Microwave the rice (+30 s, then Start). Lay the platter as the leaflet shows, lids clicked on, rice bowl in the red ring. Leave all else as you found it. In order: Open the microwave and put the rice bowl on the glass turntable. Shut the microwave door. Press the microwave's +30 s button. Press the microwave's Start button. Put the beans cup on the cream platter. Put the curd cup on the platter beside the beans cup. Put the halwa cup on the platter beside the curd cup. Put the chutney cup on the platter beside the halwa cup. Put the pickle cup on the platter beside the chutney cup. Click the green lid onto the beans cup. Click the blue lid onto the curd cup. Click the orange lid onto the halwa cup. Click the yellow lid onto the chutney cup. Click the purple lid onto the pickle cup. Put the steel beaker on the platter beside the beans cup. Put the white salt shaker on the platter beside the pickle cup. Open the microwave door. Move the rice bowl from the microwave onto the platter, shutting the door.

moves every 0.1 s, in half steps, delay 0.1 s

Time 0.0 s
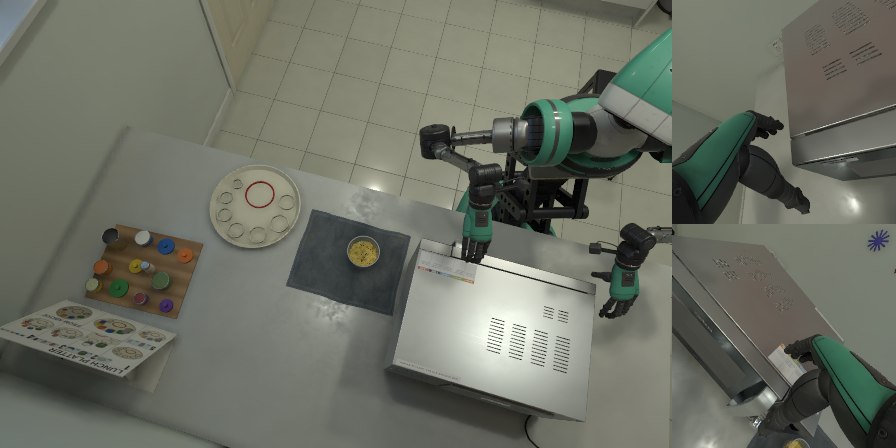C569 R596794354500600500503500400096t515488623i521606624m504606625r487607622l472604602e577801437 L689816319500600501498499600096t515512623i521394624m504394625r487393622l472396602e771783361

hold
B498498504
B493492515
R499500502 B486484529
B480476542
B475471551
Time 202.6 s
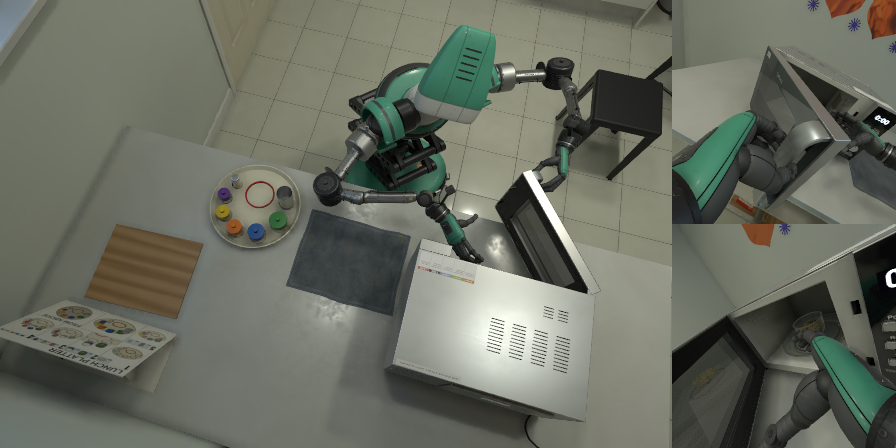C569 R619837369592536488492488401096t515467610i521626610m504627611r487627607l470623586e492843417 L663827416418550471467501594023t516469623i521434625m504430625r487433622l472437609e706834532

R545524456504540489500 Lt504463482i498525491m501516495r501508497
R531518454502542490500
R521512452501542492500e576520476
R508506452498542493500e568512481 L497496512t504465482r501507498
R498498450496540494500e562508486
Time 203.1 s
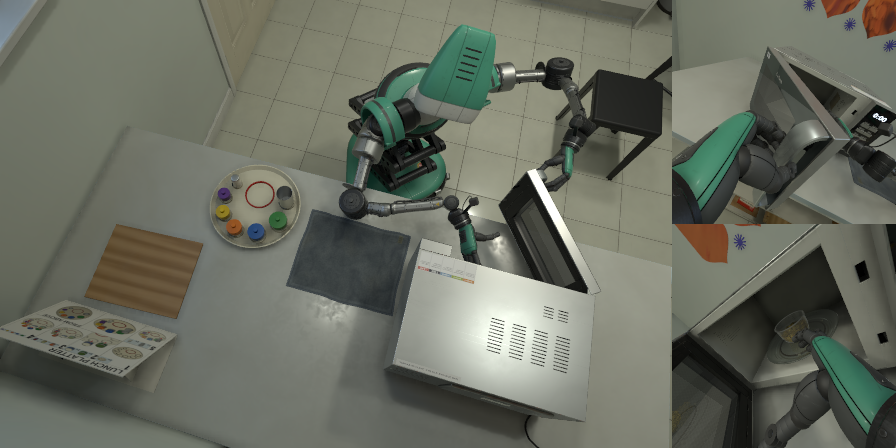C569 R629844356586530459458494409096t515467610i521626610m504627611r487627607l470623586e514852407 L665827416418550473469501595023t516468623i521433626m504429626r487432622l472437609e706835533

R494500450497540497500e560510489
R494496450497540497500e564504491
R496496451495540496500e566502492
R494496455495538496500e565500493
R495496464497532497500e555498498
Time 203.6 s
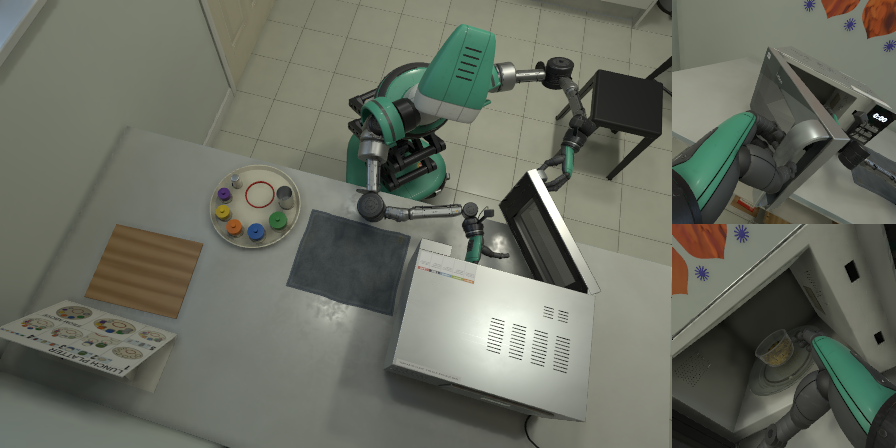C569 R628845341568526431430494429096t515467610i521626610m504627611r487627607l470623586e530854404 L665827416418550473469501595023t516468623i521432626m504428626r487432622l472437609e706834533

R497496475499524497500
R497496490
R498496499498504499500
hold
hold
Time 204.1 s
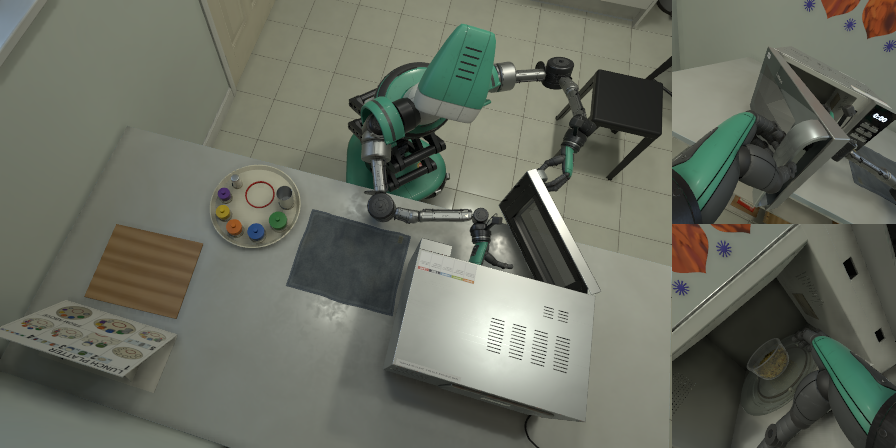C569 R627845335558524422421494440096t515467610i521626610m504627611r487627607l470623586e539854404 L665827416418550473469501595023t516468623i521432626m504428626r487432622l472437609e706834533

R498494506
Rl500499501
R493496486500504500500t500503503r500496503l501497504
R486500458500508496500t500508505i500496502m500497501
R480504432498512493500t500502502i500498502m500498502r500498502l501499502
R474508412497516492500t500505503i500497502m500498501r500499501l500499501
R477506407497514490500t501516508i500492504m500495502e537488499
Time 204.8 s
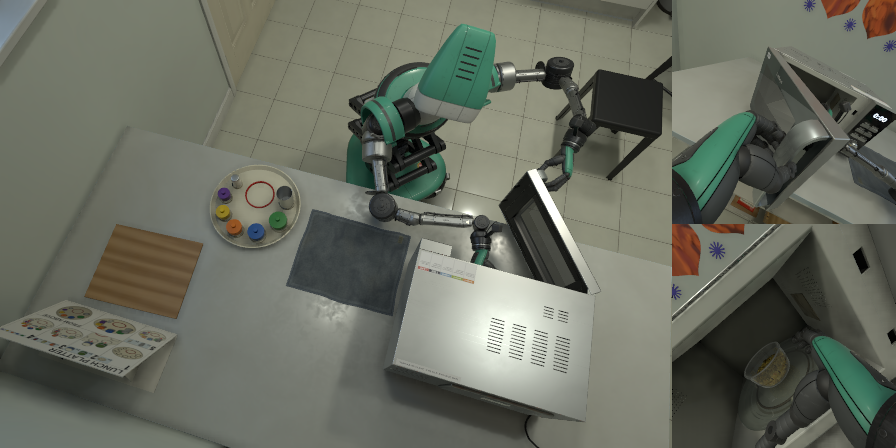C569 R625846327554523419418496444096t515472613i521624611m504625612r487624610l471619590e541854404 L665827416418550473469501595023t516468623i521432626m504428626r487432622l472437609e706834533

R484506410499508491500t500498499i500499501m500498502e539482500
R493506420501500492500t500503501i500497502m500498501
R504506431502492494500t500513505i500492504m500496502
R510504442502488494500t500499499i500500501m500500501
R511502451502488494500t500492496i500504499
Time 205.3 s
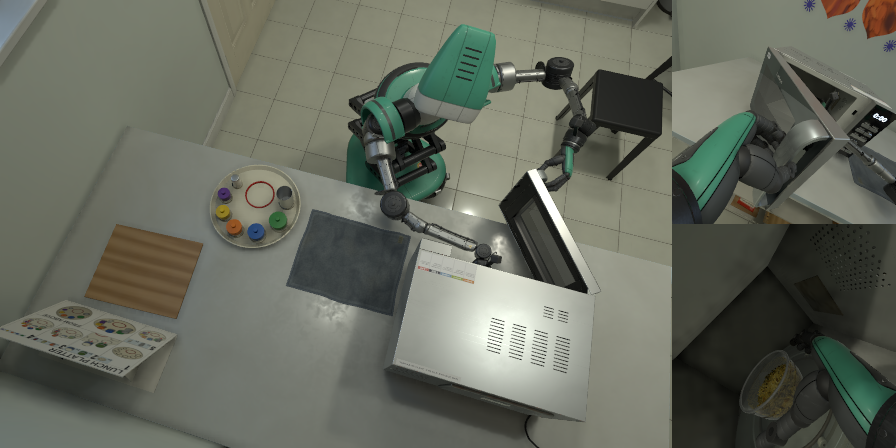C569 R623849303552520417415502447096t515479617i521619615m504621614r487623611l471619590e551851405 L665827416418550473469501595023t516468623i521432626m504428626r487432622l472437609e706835533

R508500469501492496500t500486493i500507497m500503499
hold
hold
hold
hold
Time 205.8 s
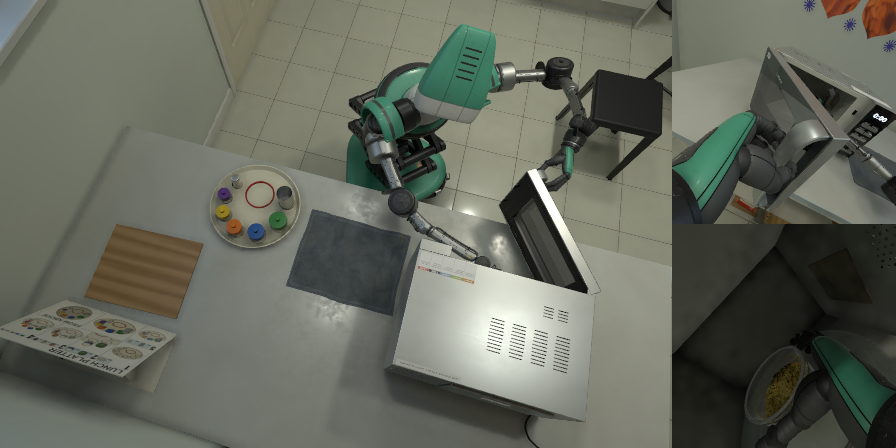C569 R625850296557520421418505442096t515471613i521622614m504623614r487623611l471619590e557849406 L665827416418550473469501595023t516468623i521432626m504428626r487432622l472437609e706835533

hold
R500492504
R500490506
R501488509
R499490508
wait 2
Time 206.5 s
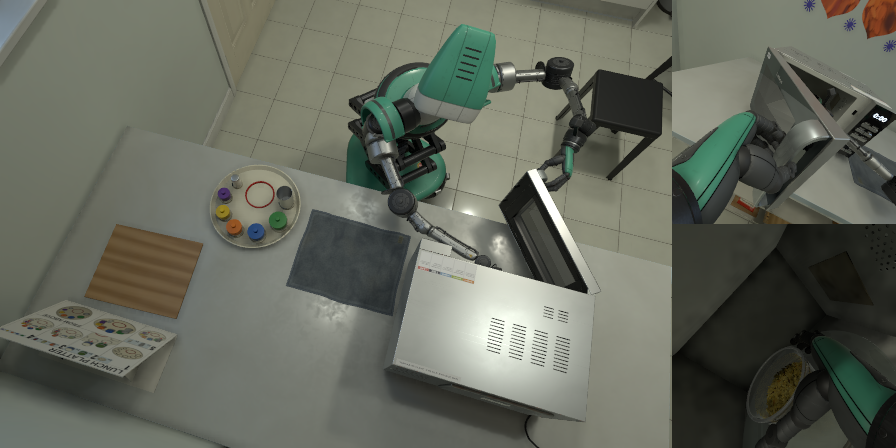C569 R625850296557520421419505442096t515471613i521622614m504623614r487623611l471619590e556848406 L665827416418550473469501595023t516468623i521432626m504428626r487432622l472437609e706835533

Rt500499499i500499500
R499496502t500504503i500495504m500496504r500496504l501496504
R502498501t500504503
Rt500503502m500496504r500496503
Rt500501501
Rt500501501m500499500
Rt500502500i500497501m500498500
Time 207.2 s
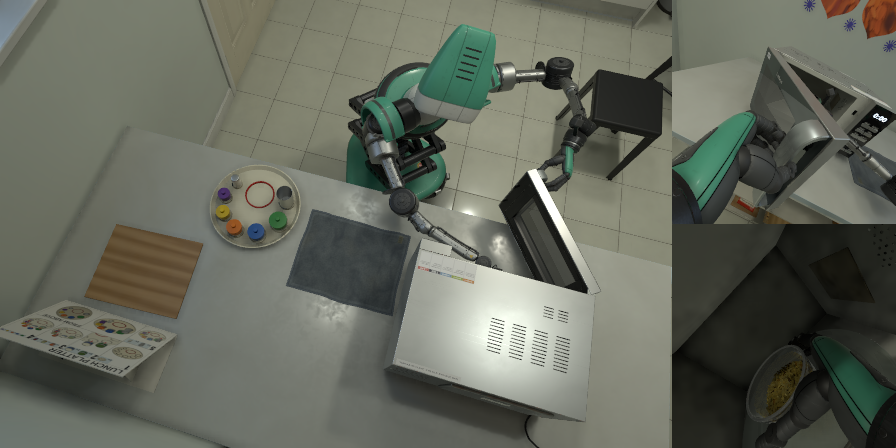C569 R626850296558520421419505442096t515475616i521618617m504618619r488619614l472615594e557848406 L665827416418550473469501595023t516468623i521432626m504428626r487432622l472437609e706835533

Rt500501500i500500499m500500499
hold
Rt500504503i500495504m500495504r500495504l500495504
Rt500510506i500490506m500489507r500489507l500490508
Rt500511507i500489507m500489507r500488507l500489508
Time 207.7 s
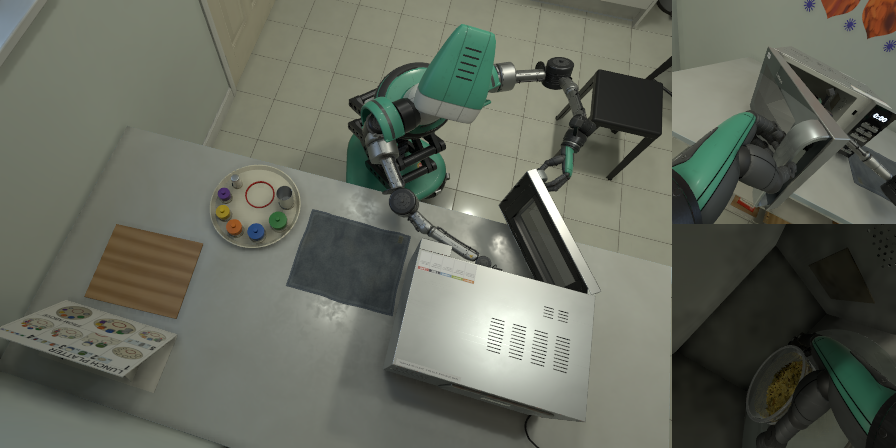C569 R626850296557520421419505442096t515478617i521615619m504616620r488617616l472613596e557848406 L665827416418550473469501595023t516468623i521432626m504428626r487432622l472437609e706835533

Rt500509505i500487505m500488504r500487504l500491506
Rt501496498i500499500m500488501r500487501l501491505
Rt501494496i500500499m500488500r500489500l501492504
Rt501521506i500493503m500499501r500499500l500499500
Rt501544508i500483505m500499501r500505500
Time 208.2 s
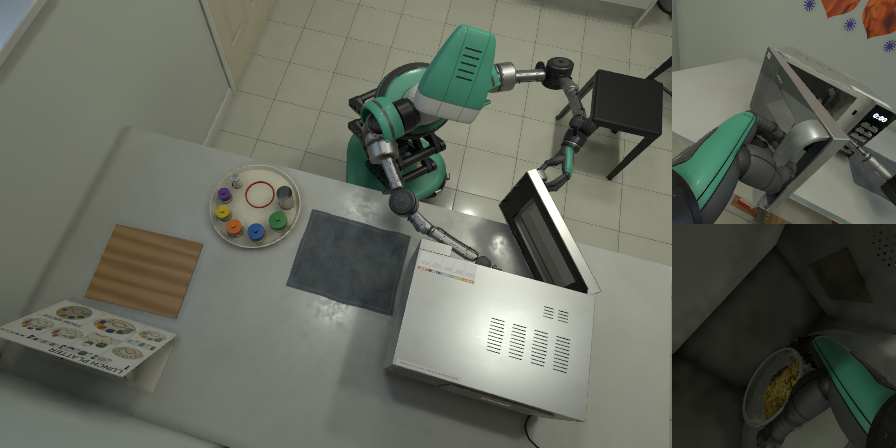C569 R626850296557520421418505442096t515479619i521608622m504599625r488597621l473597606e557848406 L665827416418550473469501595023t516468623i521432626m504428626r487432622l472437609e706835533

Rt501558505i499474505m500496501r500504500
Rt501550503i499472505m500488500r500491501
Ri499470506r500493501
Ri499472506m500487501
Rt503550503m500489501r500501500
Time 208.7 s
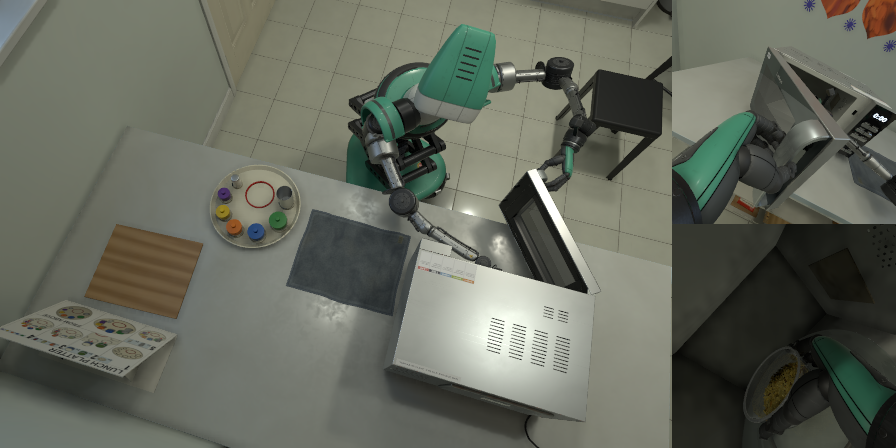C569 R626850296558520421419505442096t513487622i521609623m504602626r487600622l472601604e557848406 L665827416418550473469501595023t516468623i521432626m504428626r487432622l472437609e706835533

hold
Ri499472505r500499500
Ri499473505r500496501
R499488513498496499500
R499476525494492500500r500498501
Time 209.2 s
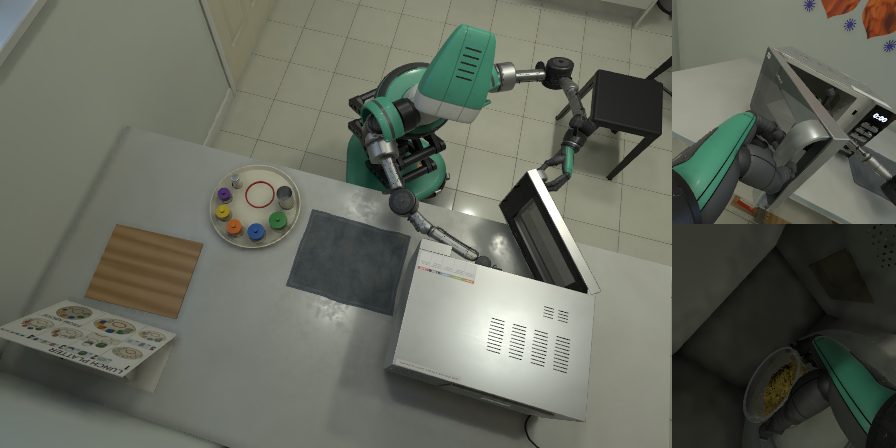C569 R626850296558519421419505442096t513487622i521609623m504602626r487600622l472601604e557848406 L665827416418550473469501595023t516468623i521432626m504428626r487432622l472437609e706835533

R498464549490484503500i500471505r501497500
R493454572492474510500i500471505m501489500r501495501
R496446593496470511500
R503438602496474509500t504550503i499471505r500498500
R512436606497478507500i499471505r500497501
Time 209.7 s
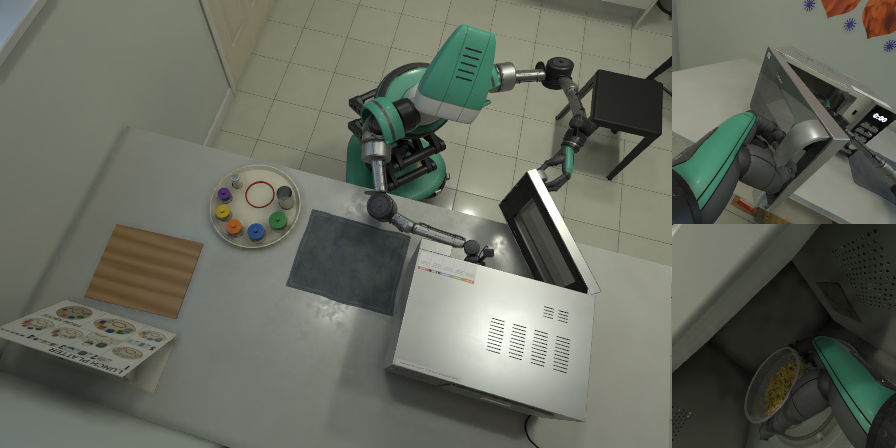C569 R625842312570520431430498428096t513486622i521608623m504602626r487600622l472601604e539852404 L665827416418550473469501595023t516468623i521432626m504428626r487432622l472437609e706835533

R513440608498480506500
R508448611500478504500t505550503i499471505r501498501
R500458614501474503500i499471505r501495501e443494508
R493470616500470500500e431496511
R488480618501466498500e424498517
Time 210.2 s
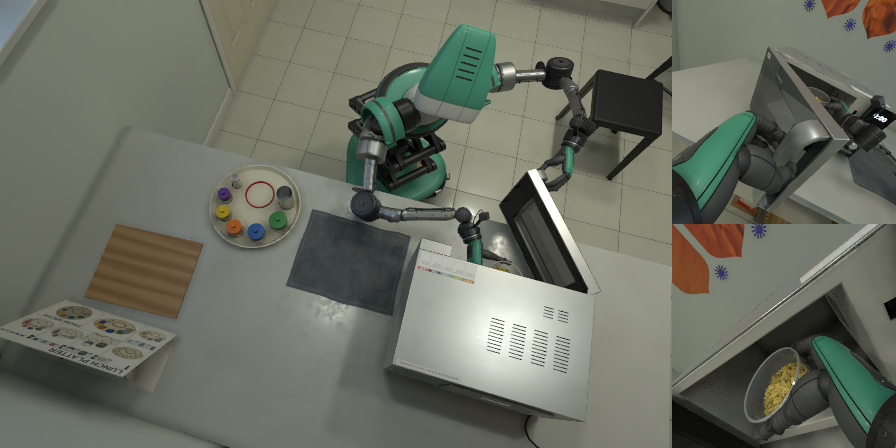C569 R626831339581523446446495416096t513486622i521608623m504602626r487600622l472601604e525852404 L665827416418550473469501595023t516468623i521432626m504428626r487432622l472437609e706834533

R478492616503464499500e416498523
R467494612503462499500e405492534
R453502604503460497500e391486547
R437506595501460496500e377472567
R421514587503462497500e368456590 L482496508503498503500
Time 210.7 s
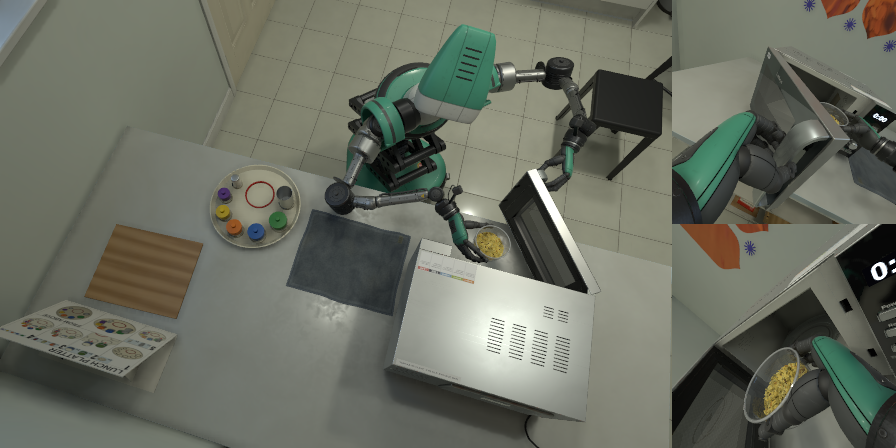C569 R618832367594522475475498403096t514486622i521608623m503602626r487600622l472601604e502850411 L665827416418550473469501595023t516468623i521432626m504428626r487432622l472437609e706834533

R410514576503464499500 L455496504504490501500
R403514567503466499500 L427498495504480501500
R397514560503468499500t504550503i499471505m501490500r500497500 L402498487503474503500
R393508553503470497500 L390498478501470503500e499468454
R391504543501474496500 L385500470501468503500
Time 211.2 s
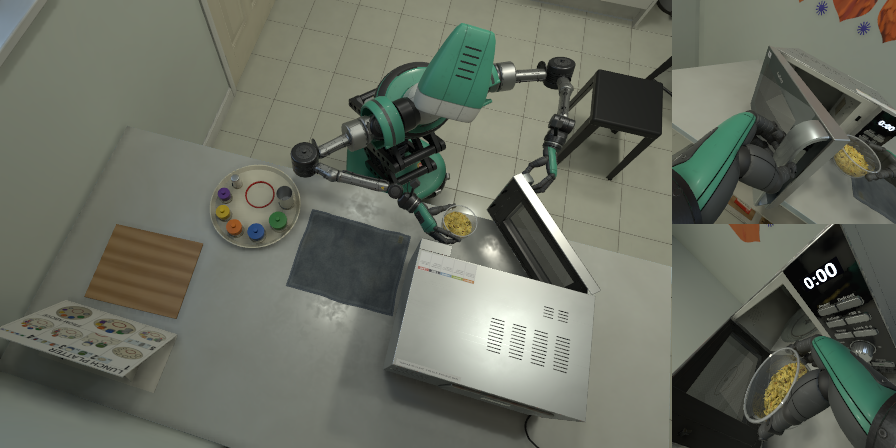C569 R595837385598522504504501400096t514486622i520608623m503602626r487600622l472601604e472833440 L651827413423550461455500589023t516468623i521433626m504428626r487432622l472437609e706832531

R391498537499478497500i500471505r501500500e507346634 L387500464503468503500
R391494537499480497500 L389500454503466503500
R389494536501480498500 L390500446501466503500
R385496534503478499500t504549503i499471505r500498501 L393500438500466504500e435458354
R394498529502480501500 L399500430500466504500e414454359
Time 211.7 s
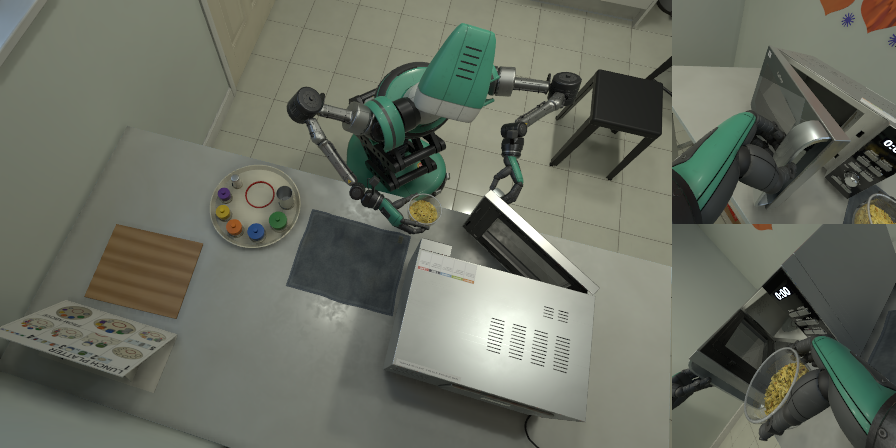C569 R567838394596519522522501402096t513486622i521608623m504602626r488601622l472601604e473800471 L625827400438550439430501572023t516469623i521434626m504429626r487432622l472437609e702823505

R413498524500484500500i499471505r500496501 L405500424501466503500t505463481i499523491m500515495r501505499e399460368
R441496518501488498500 L412498418499466502500e386468380
R471496508 L419498410499466502500e374472394
R491496501 L428498409499466502500e373480413
L442498417499470504500t505461481i498520493m501513497e381494432
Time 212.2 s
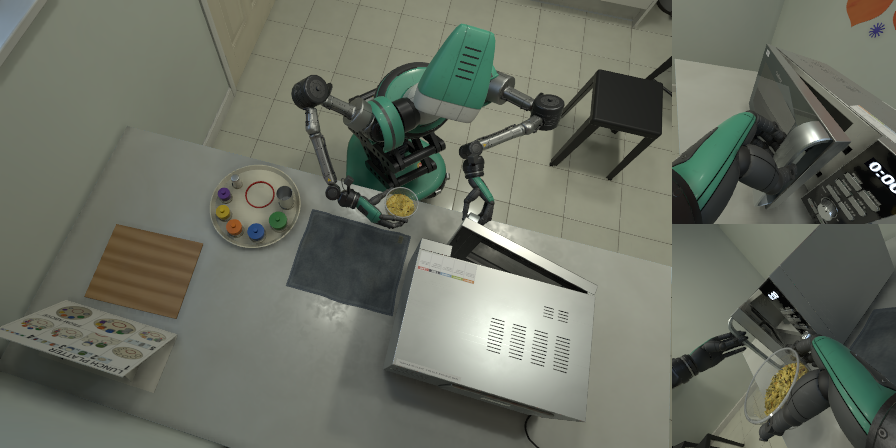C569 R551838399593519531532502405096t513486622i521607624m504602626r487600622l472601604e478793479 L603827378459551424412501548022t516471623i522436625m503431625r487434621l472437609e677813473

L457498429499476504500e399498451
L473498449499482502500
L483500461497486501500
L487498467497488501500
L489498468499488504500
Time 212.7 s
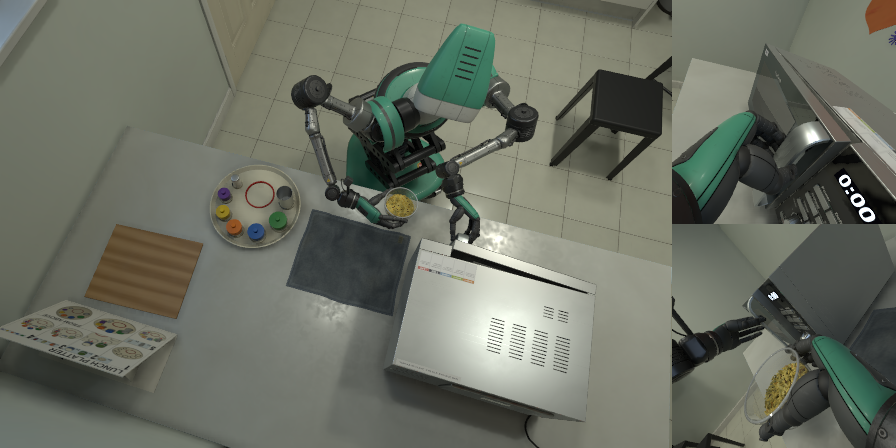C569 R551838398593519532532502405096t513486622i521607624m504602626r487600622l472601604e477793478 L594827364472550418406501533023t516471624i520436625m503431625r487434621l472437609e653812461

L491498468499490504500
Rt506549504i499471505 L495500474499492502500t505460480
L500500485
hold
hold
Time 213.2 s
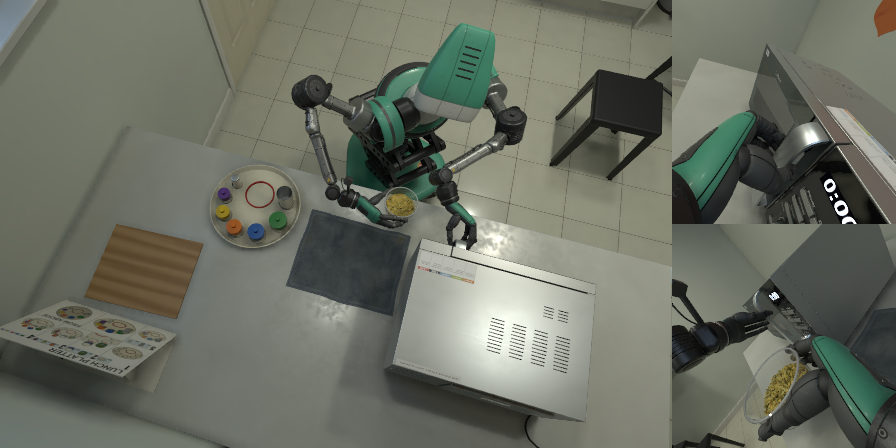C569 R551838399593519532532502405096t514485622i521607624m504601626r487599622l472601604e478793478 L592827359477551417404500527021t515471623i520438625m503432625r487434621l472437609e644813459

Li500517493r500503500
hold
R501500498
R500502496
R500504494
R500504494
Lt505460479i500516494m501512496
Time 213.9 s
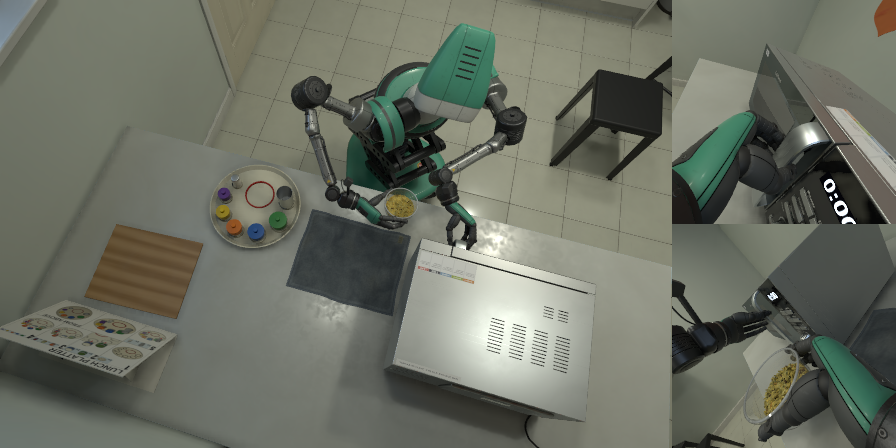C569 R551839398593519532532502405096t514485622i521607624m504601626r487599622l472601604e477793477 L592827359477551417404500527021t515471623i520438624m503432625r486434621l472437609e644813459

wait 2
Rt503549504i499471505m501492501r500498500 L501500498500500500500
hold
L501500498
Ri499471505m501491500r500501500
L500500500500500500500
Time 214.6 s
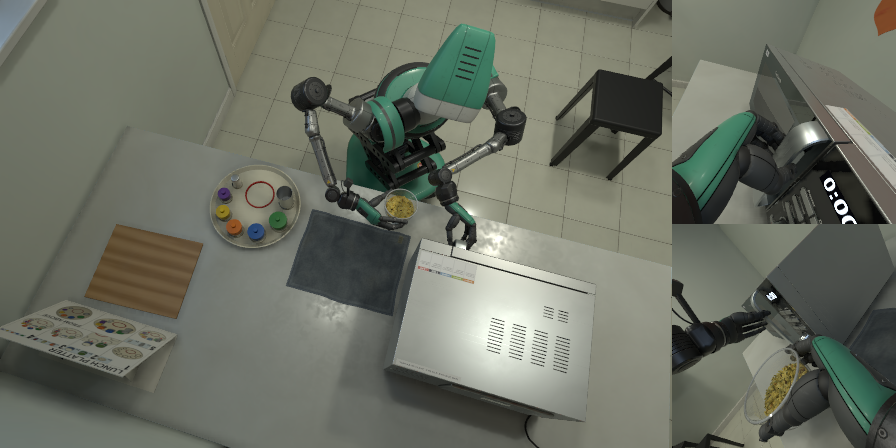C569 R551839397593519532532502405096t513485622i521607624m504601626r487599622l472601604e477794477 L592827359478552417404501527020t516470623i521438624m504431625r486434621l472437609e643813459

hold
Rt505549504i499471505r500496500
hold
L503498499t502472488i500512496m501509497r501502500
Ri499471505r500503500 L503498497496500505500t500491497i500504499m500503499r500501500
L505498493493500506500t500501500i500499500m500499500r500499500l500499500
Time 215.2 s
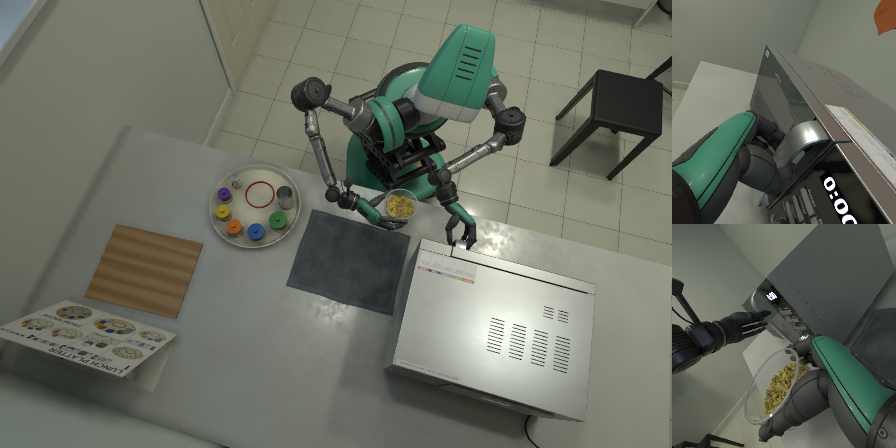C569 R551839397593519532532502405096t513485622i520607624m504601626r487599622l472601604e477794477 L592827359478552418404502527021t516470623i521437624m504431626r487434621l472437609e643813459

L505498493t500501500r500498500l500498500
Rt505549504i499471505m501492500r501494501 Lt501500500i500498500m500497500r500497500l500497500
Lt501500499i500497500m500497500r500497500l500497500
Lt500506500i500493501m500494500r500494500l500492500
Lt500513501i500487501m500490500r500489500l500487500
